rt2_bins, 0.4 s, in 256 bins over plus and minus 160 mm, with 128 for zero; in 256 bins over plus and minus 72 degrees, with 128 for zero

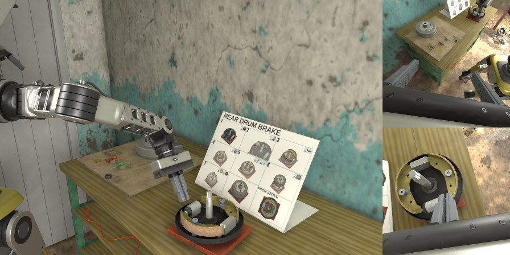R 21 -655 115, -36 -39 -85, -77 64 3, 3. L 411 123 389, -7 -77 -64, -98 16 -9, 110. Base. Camera -826 -841 631, 93 17 -34, 18 -98 -2

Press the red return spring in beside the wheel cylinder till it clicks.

0 180 176 132 135 127 153 239 128 128 128 128 128 128 0 128 128 128
